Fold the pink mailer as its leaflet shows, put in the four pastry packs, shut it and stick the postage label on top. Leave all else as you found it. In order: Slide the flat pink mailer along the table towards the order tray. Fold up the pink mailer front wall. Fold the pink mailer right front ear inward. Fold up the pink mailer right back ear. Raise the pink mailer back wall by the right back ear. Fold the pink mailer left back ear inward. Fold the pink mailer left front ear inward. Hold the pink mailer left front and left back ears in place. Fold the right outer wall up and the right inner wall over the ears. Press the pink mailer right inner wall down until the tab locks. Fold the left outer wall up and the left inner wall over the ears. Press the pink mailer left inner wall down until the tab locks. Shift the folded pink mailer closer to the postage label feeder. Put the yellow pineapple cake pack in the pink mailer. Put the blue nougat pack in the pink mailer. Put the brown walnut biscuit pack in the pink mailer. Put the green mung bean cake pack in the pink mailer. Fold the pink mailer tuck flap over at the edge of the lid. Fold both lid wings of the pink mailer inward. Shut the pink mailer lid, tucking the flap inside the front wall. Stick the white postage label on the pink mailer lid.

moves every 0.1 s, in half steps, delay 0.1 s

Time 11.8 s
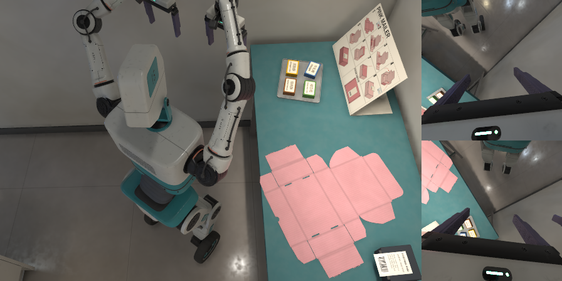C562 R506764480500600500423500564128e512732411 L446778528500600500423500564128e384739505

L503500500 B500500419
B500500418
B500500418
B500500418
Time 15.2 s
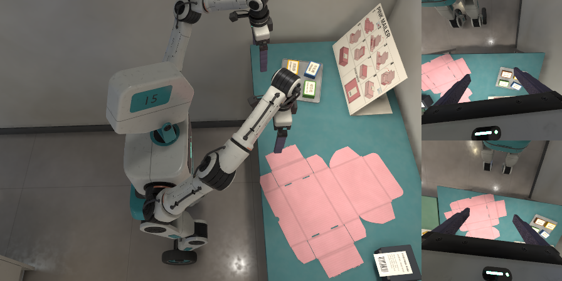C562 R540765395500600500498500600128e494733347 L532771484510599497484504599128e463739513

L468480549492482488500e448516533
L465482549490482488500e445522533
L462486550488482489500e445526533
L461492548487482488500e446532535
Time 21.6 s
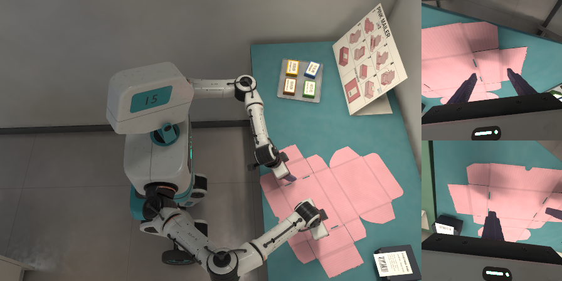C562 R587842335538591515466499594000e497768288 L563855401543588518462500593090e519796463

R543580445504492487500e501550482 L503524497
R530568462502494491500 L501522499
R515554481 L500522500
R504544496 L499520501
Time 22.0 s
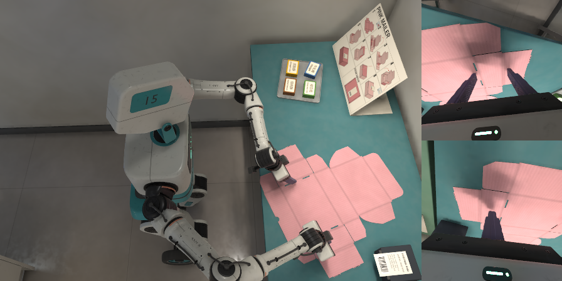C562 R593858326543588518462500593000e498777285 L564861400543589517462500593090e519799462

R500540500 L500518500
R500526500 L500512500
hold
L500504500500500500500
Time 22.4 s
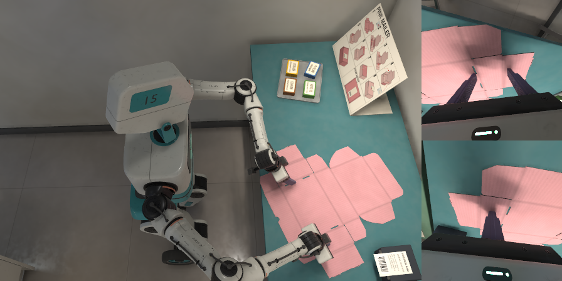C562 R593862326544588518462500593000e498780286 L564862401544588518462500593090e519800462

hold
R500506500
R500508500 L500508500
R500512500 L499512501
R484514515499506501500 L496512519500504500500
R464514533499510501500e493498493 L490512543500510503500
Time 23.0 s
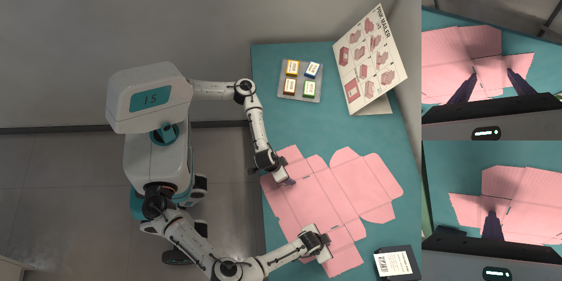C562 R593862326544588518463500593000e498779285 L563862401544588517463500593090e519800463

R448514547500512503500e490498490 L488512560500512503500
R445514550502514504500e490502490 L488512563499514501500
R447514549502514504500e496502496 L488512563499514501500
R447514549500514506500e501500501 L488512563499512501500
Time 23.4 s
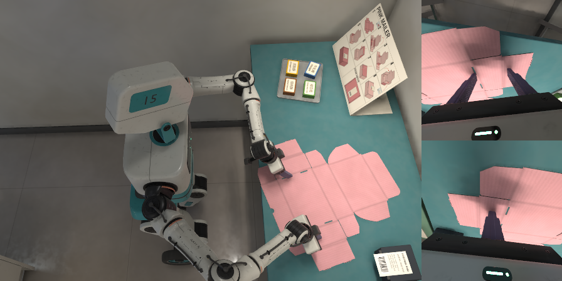C562 R584862335547587513472501596000e496779283 L561862411546588513473500596090e517800478

R445514550500514506500e506498505 L488514563500512503500
R444514552500512506500e512492514 L490514561500514503500
R445514553502512504500 L490512561500514503500
R444514555502512504500 L490512561500512503500
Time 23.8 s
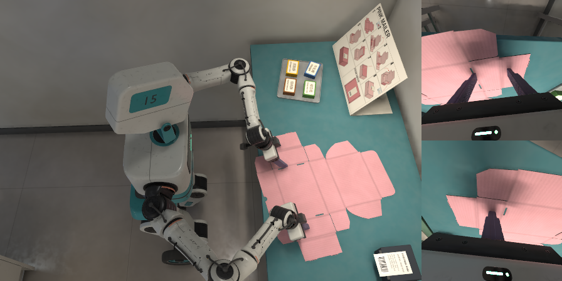C562 R574862345548587508482501598000e497777285 L558862423547588508483500598089e511799493

R445514553500514506500 L488512560500512503500e464494568
R445514553502514507500 L488514560500512503500
R444514555502512507500 L490512558500512503500
R444514555502512507500 L488514557500512503500
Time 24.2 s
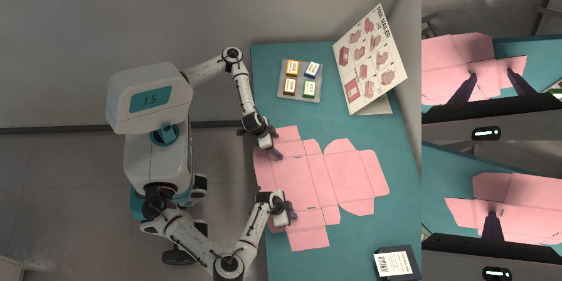C562 R563862355549587503492501600000e502776291 L556862435548588504492500600089e504798506

R444514555500514506500 L487512559500514503500
R444514555502512504500 L488514557500512503500
R459514538503508506500 L492512541500508503500
hold
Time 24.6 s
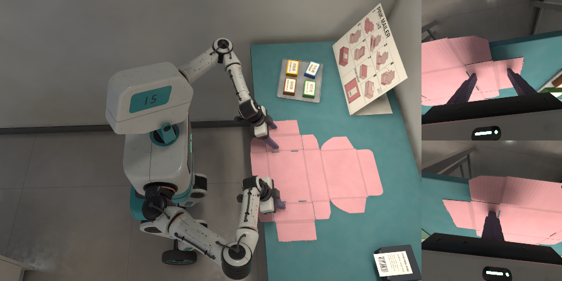C562 R553862366549587499502501600000e508776298 L553862446548587499502500600089e494797517

R493514505
hold
R494512503
R482494505e497486503 L501494501
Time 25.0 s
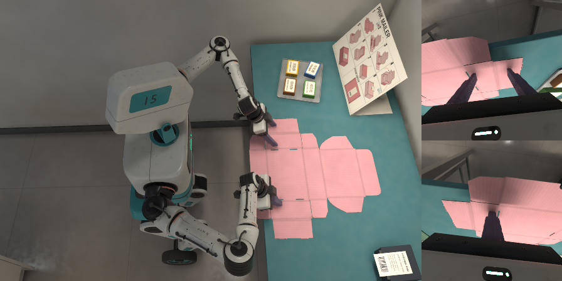C562 R552862367548587499503500600000e508776298 L553862446548588499503500600090e494797517

R465470508 L506474497
R441464522503498511500 L520470467500498511500
R411482540507496525500 L536482432501498523500e570478421
R397504552511494532500 L547496410502496527500
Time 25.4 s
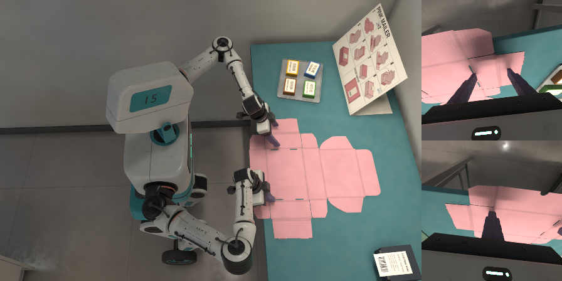C562 R539857372540592502501498600000e507771299 L557858439540592499502500600090e502794509

R393512557511494532500e514500521 L547502408504496528500
R406512552508494529500e515500522 L545504408501498528500
R427508541508496524500 L546504412500498527500
R458506524506498514500 L536516432501498520500
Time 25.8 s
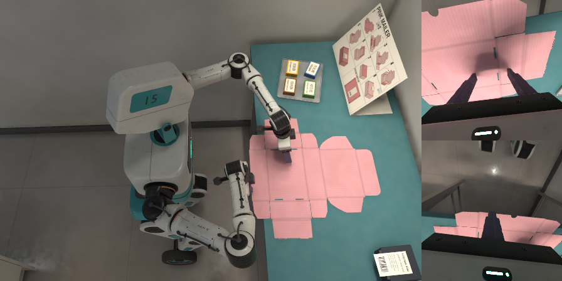C562 R518859383518598510498490600000e510772304 L569859417517599502499499600090e516793482

L520528458502498510500
R497500503 L509534484500498503500
L506534497
L504524501
